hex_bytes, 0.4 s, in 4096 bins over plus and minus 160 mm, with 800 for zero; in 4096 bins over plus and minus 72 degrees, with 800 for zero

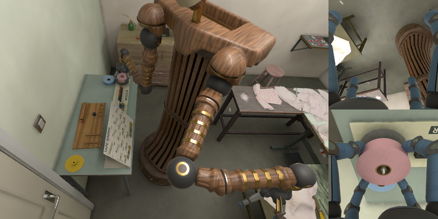R -298 1254 1331, -15 99 -1, -68 -11 -72, 103, tips 0 -62 178, 62 0 179, 0 61 178, -61 0 179. L 535 865 191, 0 100 0, -91 0 -42, 195, tips 0 110 179, 110 0 179, 0 -110 179, -110 0 179. Base. Camera 1339, 8 79 60, 100 -10 0

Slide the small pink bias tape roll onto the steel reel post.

80A7F18678008008008C2800800800800800800800800800800800800800800800800800800000800800800800800800800800800800800800800800800
